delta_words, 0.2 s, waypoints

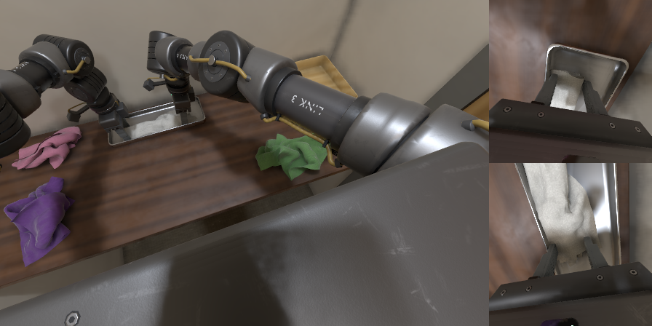R -218 599 496, -14 99 -5, -32 1 95, 49. L -404 601 432, 0 100 0, -33 0 94, 47. Base. Camera 621, 0 89 46, 100 0 0

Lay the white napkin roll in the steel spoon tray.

R right 0 close 7 L right 0 tipaway 0 close 7
